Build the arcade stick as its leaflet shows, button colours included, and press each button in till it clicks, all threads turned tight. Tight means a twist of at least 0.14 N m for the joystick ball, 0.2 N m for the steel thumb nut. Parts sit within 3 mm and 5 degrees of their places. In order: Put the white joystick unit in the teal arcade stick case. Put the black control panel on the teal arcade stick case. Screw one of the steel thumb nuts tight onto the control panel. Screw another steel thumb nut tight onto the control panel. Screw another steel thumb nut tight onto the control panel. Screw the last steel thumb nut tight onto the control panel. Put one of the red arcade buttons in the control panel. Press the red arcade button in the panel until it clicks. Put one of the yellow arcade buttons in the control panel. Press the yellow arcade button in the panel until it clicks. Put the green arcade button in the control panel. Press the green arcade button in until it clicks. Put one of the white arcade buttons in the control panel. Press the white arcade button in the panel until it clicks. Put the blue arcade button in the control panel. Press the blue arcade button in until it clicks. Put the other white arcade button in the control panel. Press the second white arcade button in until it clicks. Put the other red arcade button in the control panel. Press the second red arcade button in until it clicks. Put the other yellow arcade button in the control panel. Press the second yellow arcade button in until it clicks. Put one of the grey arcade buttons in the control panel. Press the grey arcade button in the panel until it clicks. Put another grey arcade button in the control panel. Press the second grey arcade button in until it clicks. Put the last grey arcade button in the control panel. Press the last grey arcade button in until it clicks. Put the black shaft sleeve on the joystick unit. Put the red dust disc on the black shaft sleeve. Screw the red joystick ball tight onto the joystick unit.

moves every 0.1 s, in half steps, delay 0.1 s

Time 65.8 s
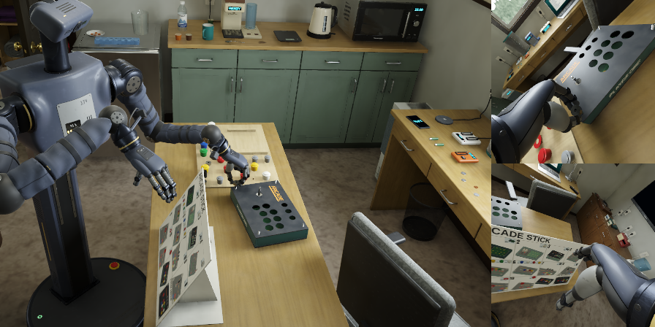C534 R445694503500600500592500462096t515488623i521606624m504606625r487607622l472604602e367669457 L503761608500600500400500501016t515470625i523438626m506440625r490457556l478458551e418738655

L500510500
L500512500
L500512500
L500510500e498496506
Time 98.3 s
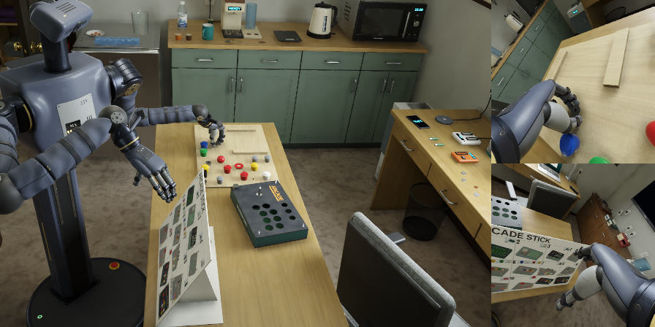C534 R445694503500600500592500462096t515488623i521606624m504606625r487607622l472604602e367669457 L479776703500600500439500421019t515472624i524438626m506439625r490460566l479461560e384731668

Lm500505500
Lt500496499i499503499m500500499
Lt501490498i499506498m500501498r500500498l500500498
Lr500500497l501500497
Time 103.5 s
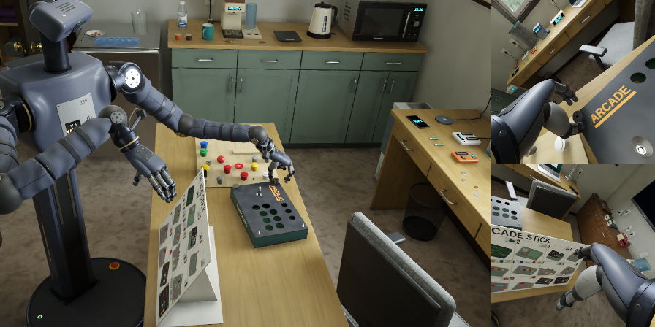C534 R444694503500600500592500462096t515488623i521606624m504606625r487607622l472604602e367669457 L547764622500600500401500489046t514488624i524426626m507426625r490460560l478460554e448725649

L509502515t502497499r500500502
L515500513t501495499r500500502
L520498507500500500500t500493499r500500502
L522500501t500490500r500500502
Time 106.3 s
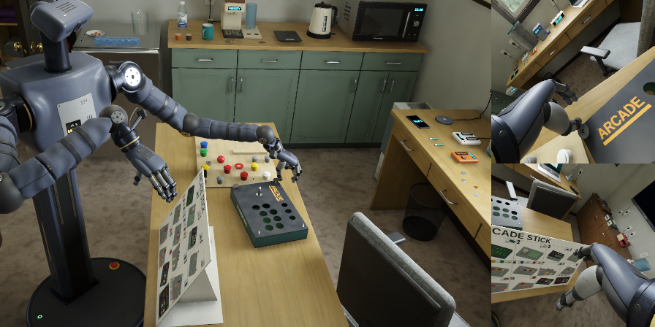C534 R445694503500600500592500462096t515488623i521606624m504606625r487607622l472604602e367669457 L553764623500600500401500489034t514475624i524426626m507426625r490460566l479461559e453723646

L481502487t506506501
L478502493t503508501
L476504499t500510501
L478504507t497511501
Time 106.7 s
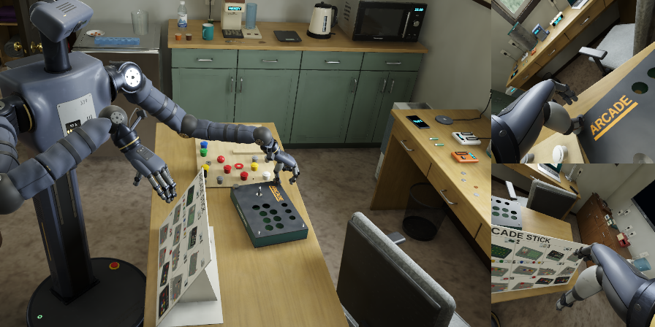C534 R445694503500600500592500461096t515488623i521606624m504606625r487607622l472604602e367669457 L550764620500600500401500489034t522474623i524426626m507426625r490460566l479461559e451724646

R500500502 L481504515t494512501
L487502519t492510501
L495502522t491507501
L503500522t490502500
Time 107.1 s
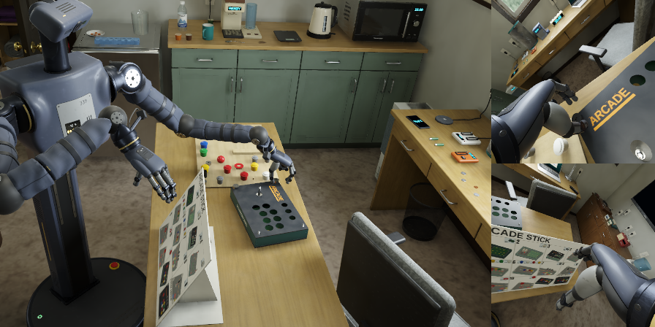C534 R445694503500600500592500461096t515488623i521606624m504606625r487607622l472604602e367669457 L547765622500600500401500488047t521488625i524426626m507426625r490460566l479461559e448725648

L509500519t491497500
L513500511t495495499
R500500498 L518500503t498494500
L520500497t501494500
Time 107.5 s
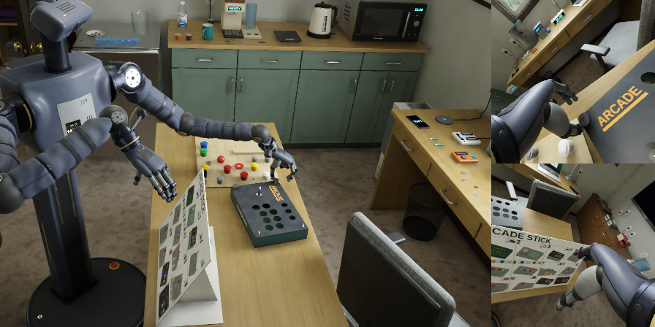C534 R445694504500600500592500462096t515488623i521606624m504606625r487607622l472604602e367669457 L549765625500600500401500488046t510487624i524426626m507426625r490460566l479461559e449724649

L518498493t502494500
L515498489t505492500
R500500498 L511500483t507493500
L505500478t508494500
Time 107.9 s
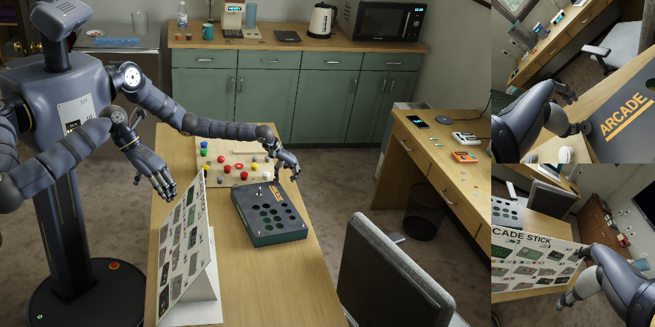C534 R445694504500600500592500462096t515488623i521606624m504606625r487607622l472604602e367669457 L553765625500600500401500489042t508483624i524426626m507426625r490460566l479461559e452723647

L495502478t509497500
L487502479t509501500
L481504485t508505501
L477504491t506508501
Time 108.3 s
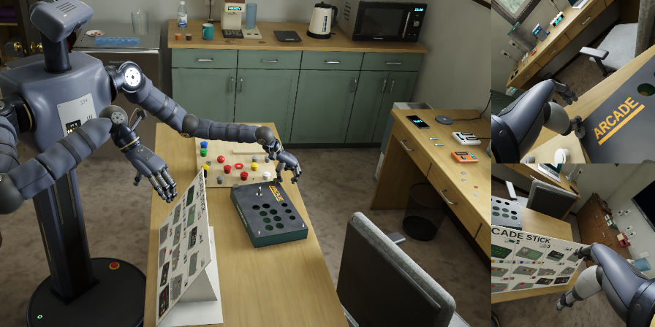C534 R445694503500600500592500462096t515488623i521606624m504606625r487607622l472604602e367669457 L552764621500600500401500489032t516473623i524426626m507426625r490460566l479461559e452723645

L476504499t503511502
L476502507t499513502
R500498502 L479504515t496513502
L485504519t493512501
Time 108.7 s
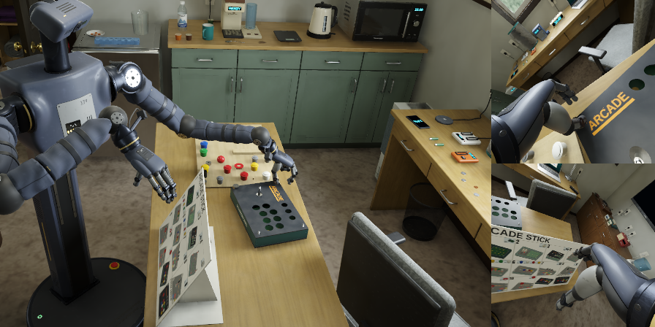C534 R445694503500600500592500461096t515488623i521606624m504606625r487607622l472604602e367669457 L548764620500600500401500489038t524479624i524426626m507426625r490460566l479461559e450725647

L495502522t492508500
L503500522t491503500
R500500502 L509500517t493498499
L513500511t495495499
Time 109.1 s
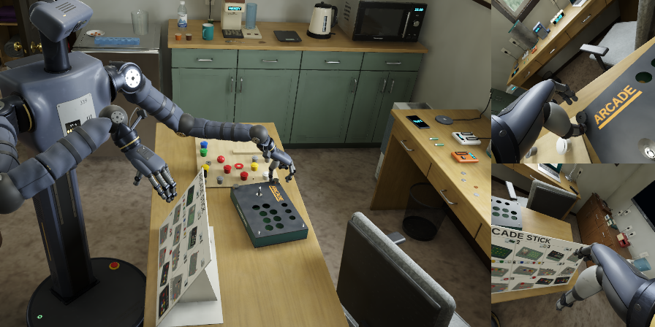C534 R445694503500600500592500462096t515488623i521606624m504606625r487607622l472604602e367669457 L547765624500600500401500488050t515491625i524426626m507426625r490460566l479461559e448725649

R498500498 L518500501t497494499
L520500497t500493500
L518498493t502492500
L515500489t505493500
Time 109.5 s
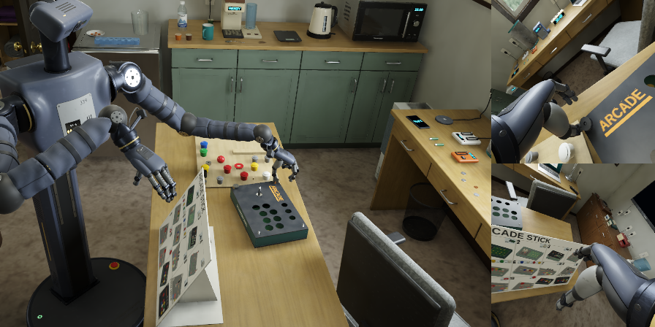C534 R445694503500600500592500462096t515488623i521606624m504606625r487607622l472604602e367669457 L551765625500600500401500488046t509486624i524426626m507426625r490460566l479461559e450724648

L511500483t506493500
L505500478t508494501
L495500478t509497501
L487502479t509501501
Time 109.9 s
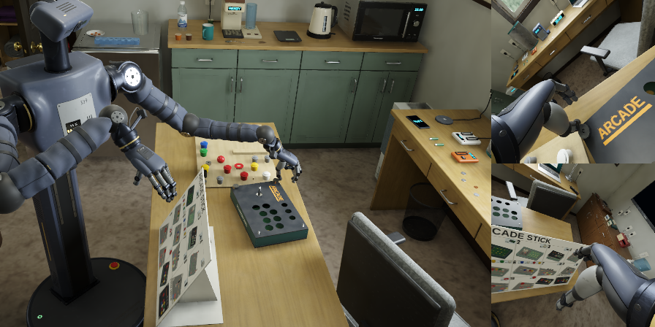C534 R445694503500600500592500462096t515488623i521606624m504606625r487607622l472604602e367669457 L553764623500600500401500489036t510476623i524426626m507426625r490460566l479461559e453723646

L481504483t508505501
L477504489t506508501e487506511
L474504496t503511501
R500500502 L474502506t499512501
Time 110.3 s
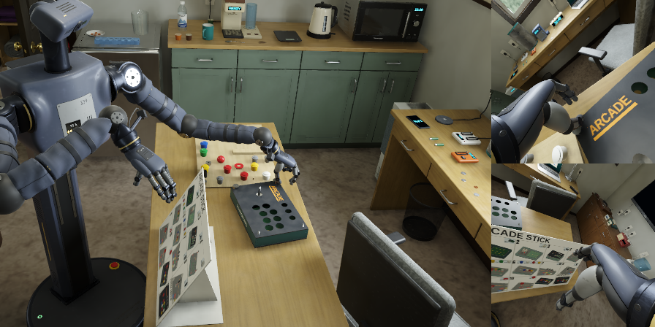C534 R445694503500600500592500461096t515488623i521606624m504606625r487607622l472604602e367669457 L550764619500600500401500489033t521474624i524426626m507426625r490460566l479461559e451724646

L477504515t496512501
L483502519t493510501
Lt492507501
L496500508t492502500
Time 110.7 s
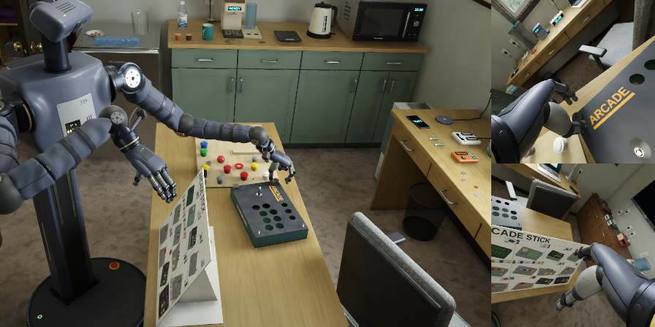C534 R445694503500600500592500461096t515488623i521606624m504606625r487607622l472604602e367669457 L546765622500600500401500488046t519487625i524426626m507426625r490460566l479461559e448725649

Lt497497500
L500500498t499493499
R498500498
L502500506t501493499
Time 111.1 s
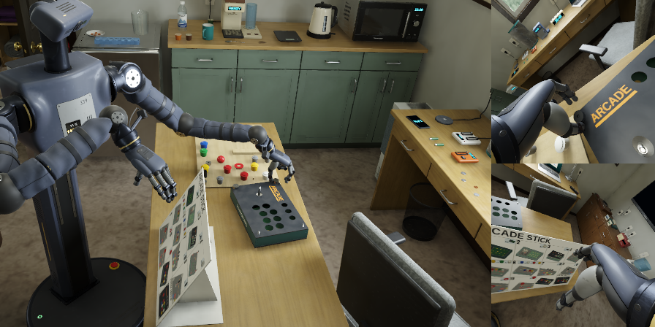C534 R445694503500600500592500462096t515488623i521606624m504606625r487607622l472604602e367669457 L546765622500600500401500488045t514486625i524426626m507426625r490460566l479461559e447725650

L505500516t502493500
L513500521t502493500
L519500517t502492500
L525498510
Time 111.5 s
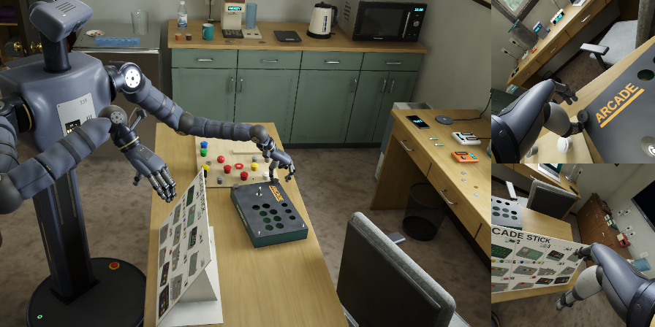C534 R444694503500600500592500462096t515488623i521606624m504606625r487607622l472604602e367669457 L547765625500600500401500489044t514485625i524426626m507426625r490460566l479461559e448724651

L528498502t502491499
L527498492t503492499
L523500483
L513500479
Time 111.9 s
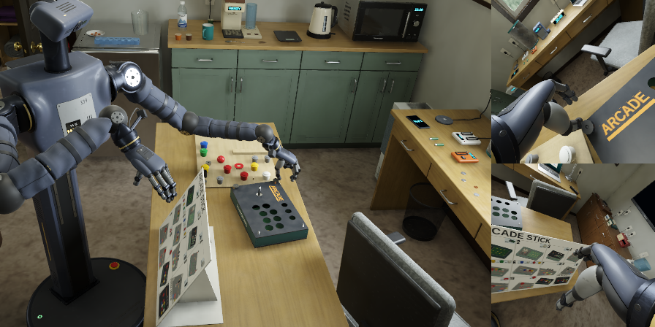C534 R445694503500600500592500462096t515488623i521606624m504606625r487607622l472604602e367669457 L553765625500600500401500489035t515476624i524426626m507426625r490460566l479461559e452722648

L505498476t500503500
L495500478t499505500
L487500479
L479502485
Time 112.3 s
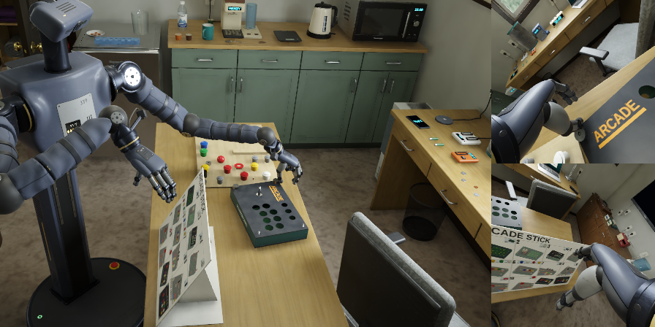C534 R445694503500600500592500461096t515488623i521606624m504606625r487607622l472604602e367669457 L554765620500600500401500488037t516477624i524426626m507426625r490460566l479461559e454722645

L472500492t499504501
L470500502t499506501
L471500510t497508501
L477502519t495509501
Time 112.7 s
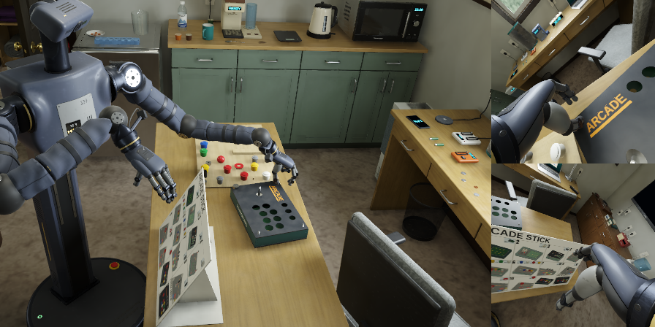C534 R445694503500600500592500461096t515488623i521606624m504606625r487607622l472604602e367669457 L549765619500600500401500488036t518476624i524426626m507426625r490460566l479461559e450725646

L484502525t494508501
L494500530
R502500502 L504500528t496501500
R500500500 L515500521t501497500
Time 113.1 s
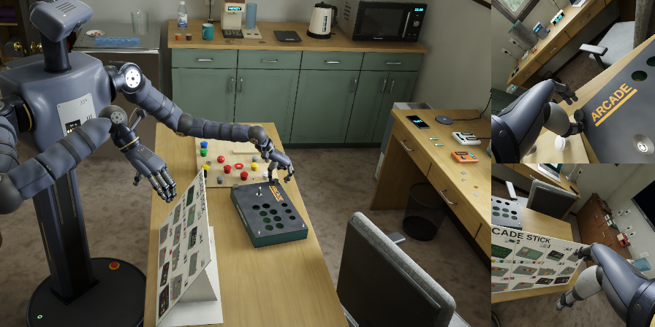C534 R445694503500600500592500462096t515488623i521606624m504606625r487607622l472604602e367669457 L546765624500600500401500488045t513486625i524426626m507426625r490460566l479461559e447725650

L519500513t502495499
L524498505
L526498502
L526498494t503497500
